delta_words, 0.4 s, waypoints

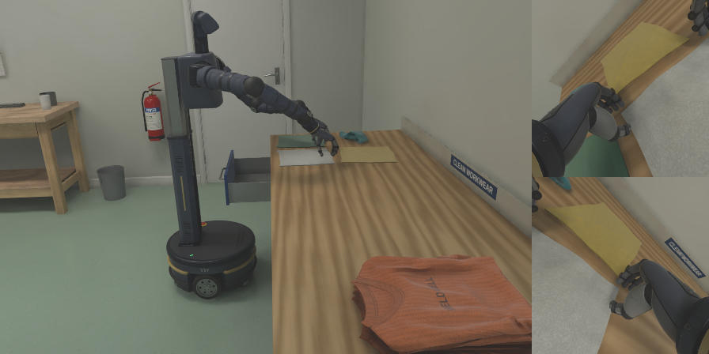R 274 638 2061, 5 100 0, 99 -5 9, 36, tips 15 21 124, 21 72 125, 4 72 125, -13 73 122, -28 75 109. L 268 639 2291, 5 100 0, -99 5 13, 36, tips 15 -22 125, 21 -72 125, 4 -72 125, -13 -73 121, -27 -75 109. Base. Camera 1490, -2 34 94, 100 4 0

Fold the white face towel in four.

R right 5 down 32 open 1t500500500m500500500r500500500l500500500 L right 5 down 31 near 4 open 1t500500500i500500500m500499500l500500500 B500500500
